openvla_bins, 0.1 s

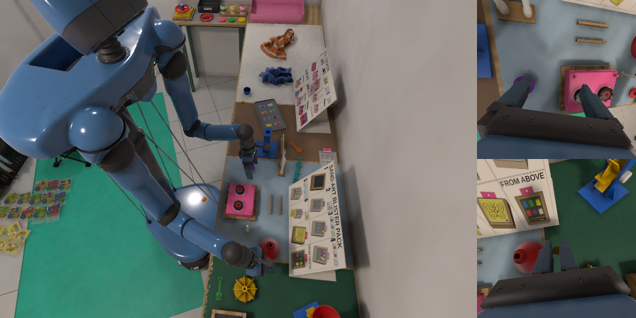R 126 424 1020, 64 47 61, -9 83 -55, 17. L 67 49 1262, 17 73 67, -26 69 -68, 94. Base. Camera 1191, -3 -55 -84

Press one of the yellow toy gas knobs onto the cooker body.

120 110 130 127 123 121 0 128 128 128 128 128 128 255 128 128 128
